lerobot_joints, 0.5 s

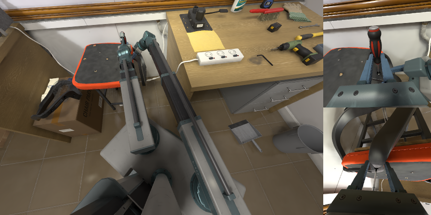R joints -55 233 238 36 -66 -64, 507 692 592, -21 64 -74, -94 -35 -4, 47. L joints 52 42 42 9 -20 170, 493 725 690, 62 71 -33, 76 -65 0, 20. Torso joints 280. Camera 12 39 1211, 36 27 -89, 59 -81 0
{"right_j1.pos": -54.5, "right_j2.pos": 233.0, "right_j3.pos": 238.1, "right_j4.pos": 35.9, "right_j5.pos": -66.4, "right_j6.pos": -64.5, "right_grip.pos": 59, "left_j1.pos": 52.4, "left_j2.pos": 42.2, "left_j3.pos": 42.4, "left_j4.pos": 9.1, "left_j5.pos": -19.5, "left_j6.pos": 170.4, "left_grip.pos": 25, "t1.pos": 280.5}

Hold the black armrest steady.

{"right_j1.pos": -54.5, "right_j2.pos": 232.4, "right_j3.pos": 237.6, "right_j4.pos": 35.7, "right_j5.pos": -65.9, "right_j6.pos": -63.5, "right_grip.pos": 47, "left_j1.pos": 53.6, "left_j2.pos": 43.9, "left_j3.pos": 44.2, "left_j4.pos": 18.3, "left_j5.pos": -21.4, "left_j6.pos": 160.3, "left_grip.pos": 0, "t1.pos": 280.5}
